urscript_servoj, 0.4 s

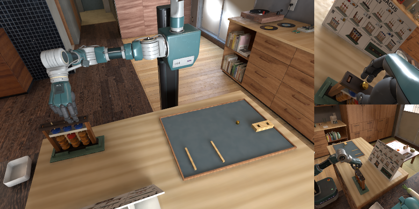R joints 97 104 -74 92 93 -75 -7, 393 -580 992, 2 0 -100, 100 -9 2, 28, tips 15 26 124, 24 69 126, 7 69 125, -10 40 64, -22 39 56. Torso joints 565. Base. Camera 977 -402 1444, -74 20 -64, 31 95 -6
servoj([1.7014, 1.8077, -1.2953, 1.6077, 1.6304, -1.3086, -0.1163])
rq_move(180)
set_thumb([0.015, 0.026, 0.124])
set_index([0.024, 0.069, 0.126])
set_middle([0.007, 0.069, 0.125])
set_ring([-0.010, 0.040, 0.064])
set_little([-0.022, 0.039, 0.056])
set_torso([0.565])
set_base([0.000, 0.000, 0.0000])

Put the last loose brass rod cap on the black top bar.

servoj([1.7081, 1.7860, -1.2414, 1.6238, 1.6156, -1.3671, -0.0759])
set_thumb([0.015, 0.025, 0.124])
set_ring([-0.010, 0.040, 0.065])
set_little([-0.021, 0.039, 0.059])
set_base([0.000, 0.000, -0.0001])
